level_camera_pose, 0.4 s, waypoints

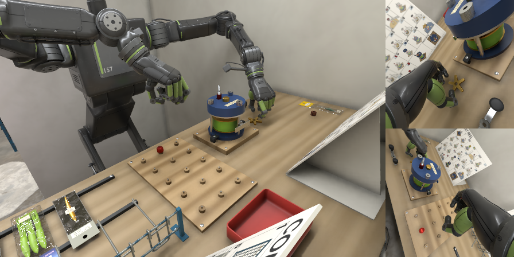R -77 233 541, 0 100 0, 99 0 -15, 13, tips 18 27 106, 18 67 108, 6 43 74, -10 40 66, -22 39 60. L 214 383 747, 0 100 1, -24 0 97, 22, tips 16 -21 106, 17 -73 108, 6 -44 74, -10 -40 66, -22 -39 59. Base. Camera 408, -3 49 87, 100 7 0
R481558385500600500599500485013t500500500i500500500m500500500r500500500l500500500 L554596437500600501476500597022t500500500i500500500m500500500r500500500l500500500 B500500500

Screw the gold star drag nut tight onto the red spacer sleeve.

R481558385500600500599500485014t500499500i500501500l500500499 L554604436500600501476499597023i499500500r500500499
